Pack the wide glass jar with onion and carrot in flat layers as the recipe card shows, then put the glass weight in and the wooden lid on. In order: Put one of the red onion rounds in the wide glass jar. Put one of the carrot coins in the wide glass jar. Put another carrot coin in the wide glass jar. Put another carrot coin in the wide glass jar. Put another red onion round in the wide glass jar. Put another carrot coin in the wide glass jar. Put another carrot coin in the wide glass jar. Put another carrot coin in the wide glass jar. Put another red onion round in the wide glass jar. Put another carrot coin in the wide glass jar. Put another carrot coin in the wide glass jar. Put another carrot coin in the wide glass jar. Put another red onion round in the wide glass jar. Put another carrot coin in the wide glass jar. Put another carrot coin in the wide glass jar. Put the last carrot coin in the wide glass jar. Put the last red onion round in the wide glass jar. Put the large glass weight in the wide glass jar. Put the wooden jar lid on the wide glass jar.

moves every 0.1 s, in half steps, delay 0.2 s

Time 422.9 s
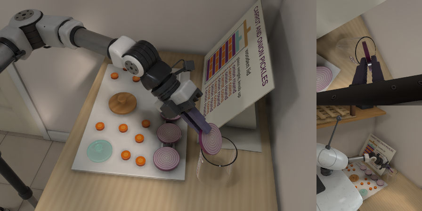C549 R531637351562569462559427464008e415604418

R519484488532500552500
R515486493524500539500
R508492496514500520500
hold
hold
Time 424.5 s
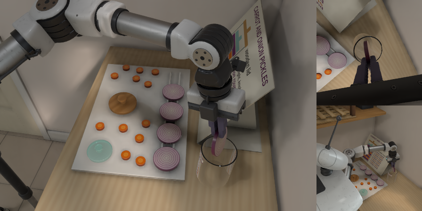C549 R536635347519598489583478449007e444584394

R505560498498500495500
R507558498
R507560498499500497500
R507558498499500497500
R505554498497500497500
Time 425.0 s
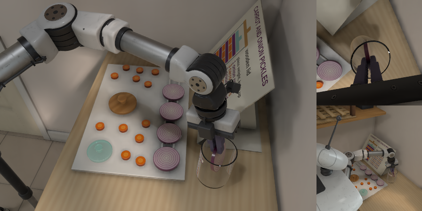C549 R538653346522597487582474449007e444593397

R504548499
R504530499
hold
hold
hold
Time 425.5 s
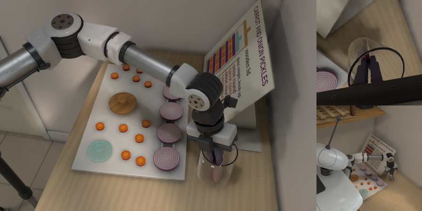C549 R539662346523596485582473450007e445598398

R500502500501500498510
R500502500501500498508
hold
hold
hold
hold
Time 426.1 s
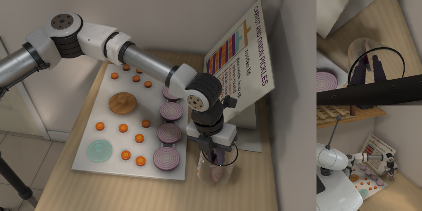C549 R539663346524596486582472450015e445598398

R497486501499500502500
R495462502501500503500
R496436505510498514500
R499418502522498533500
R480416497525506537500
R442428501515518522500
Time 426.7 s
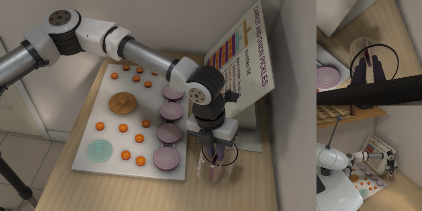C549 R538656347520597488583477450015e446594396

R404462512506530508500
R379504518503538503500
R371540517503544503500
R371558517502544505500
R376566515501540504500
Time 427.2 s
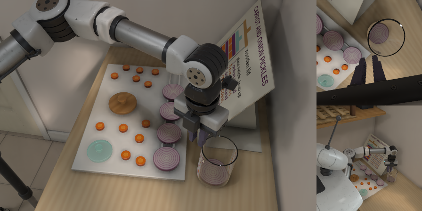C549 R521643348503600499574497433015e442583396

R386572514501534503500
R409570512501524503500
R438562507
R464544504
R485520501
